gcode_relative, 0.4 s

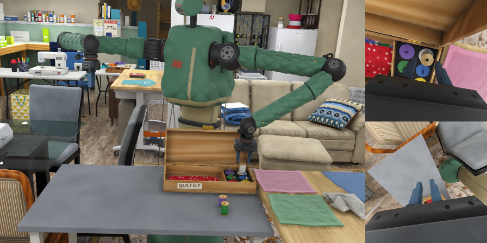R 556 -336 473, 0 0 -100, -98 -21 0, 20. L 290 428 120, -18 -9 -98, -45 89 0, 46. Base. Camera 2055 880 836, -87 -40 -28, -43 90 5

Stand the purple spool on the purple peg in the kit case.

T1 G91 G1 X0.3 Y-0.3 Z-0.2
T2 G91 G1 X57.4 Y-4.3 Z12.3 A0.0 B0.0 C0.0 S58.4
